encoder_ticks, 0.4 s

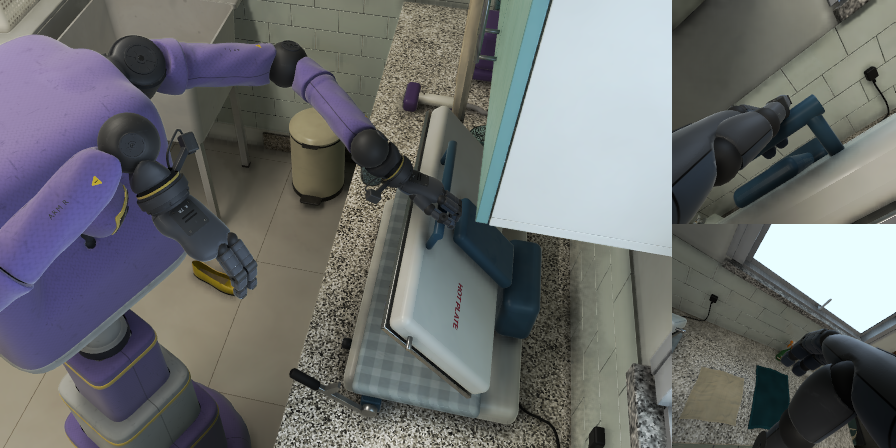R joints 107 6 -70 82 67 -103 70, 486 12 670, 0 0 -100, 100 0 0, 83, tips 17 -11 104, 26 92 107, 7 92 107. L joints 53 65 -57 92 34 -58 68, 563 482 387, 24 2 -97, -84 -50 -22, 0, tips 59 -82 66, 26 -79 102, 7 -79 102. Torso joints 677. Camera 938 -319 1383, -40 52 -76, 79 62 1
3260,2122,1247,2984,2808,874,2839,83,17,-11,104,26,92,107,7,92,107,2648,2792,1397,3098,2431,1392,2819,0,59,-82,66,26,-79,102,7,-79,102,677

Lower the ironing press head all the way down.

3261,2118,1246,2973,2807,877,2834,83,17,-11,104,26,92,107,7,92,107,2499,2834,1355,3216,2207,1431,3062,0,59,-81,69,26,-79,102,7,-79,102,676
